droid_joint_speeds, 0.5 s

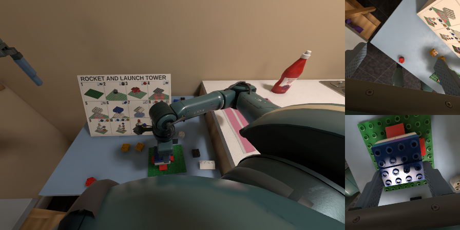R joints 65 42 -81 133 -109 96 21, 301 -125 875, 0 0 -100, 92 -39 0, 62. L joints 113 28 -94 61 -76 106 -145, 559 208 1141, 0 1 -100, 0 -100 -1, 110. Torso joints 381. Base. Head -30 46. Camera 99 -40 1310, 60 -35 -72, -50 -87 0

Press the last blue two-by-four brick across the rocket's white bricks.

[-0.04, 0.00, -0.03, -0.01, -0.06, -0.03, -0.01, 0.53, 0.00, -0.01, 0.00, -0.02, 0.00, 0.00, -0.01, 0.00, -0.001, 0.000, 0.000, 0.000, 0.00, 0.00]
